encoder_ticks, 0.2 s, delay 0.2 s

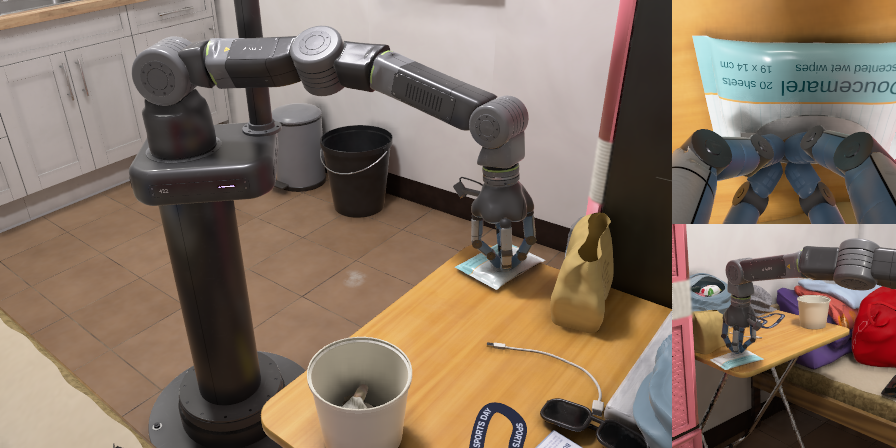R joints -77 82 -60 38 -120 -70 145, 385 606 33, 12 8 -99, 16 98 10, 7, tips 0 -10 145, 11 1 145, 0 13 147, -13 0 147. Camera 1303 297 648, -87 1 -49, 5 100 -6
1167,2987,1366,2479,678,1246,3694,7,0,-10,145,11,1,145,0,13,147,-13,0,147

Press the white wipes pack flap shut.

1154,2962,1360,2504,675,1237,3685,48,0,-39,147,39,-1,147,0,30,146,-30,0,146
